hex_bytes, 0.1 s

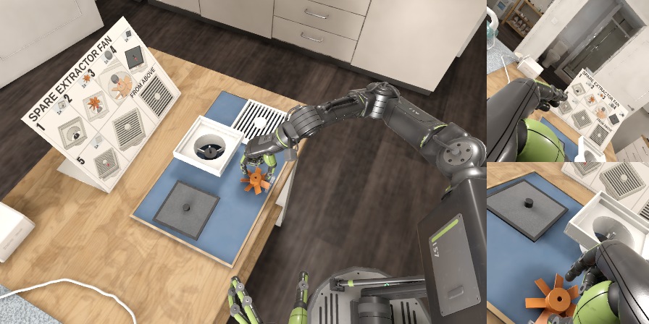R 34 870 511, -5 97 -24, -97 1 25, 29, tips 15 16 124, 15 77 126, 6 43 74, -10 40 67, -22 39 60. L 43 626 155, -12 12 99, 99 6 11, 96, tips 15 12 123, 21 -106 124, 4 -106 125, -13 -107 122, -28 -104 102. Camera 926, 0 85 53, 100 0 0

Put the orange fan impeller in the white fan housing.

7EE80483A800800800C328008138008007EC800800800800800800800800800800800800800800800800000800800800800800800800800800800800800800800800
